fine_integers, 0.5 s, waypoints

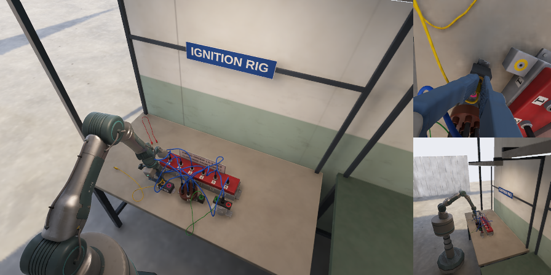R 577 -139 65, -1 -23 -97, 96 -26 5, 8. Base. Camera -141 -449 1179, 70 5 -71, 9 -100 2
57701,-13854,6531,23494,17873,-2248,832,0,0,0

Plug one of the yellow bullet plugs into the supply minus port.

57597,-13915,5942,23503,17870,-2248,7,1,16,1
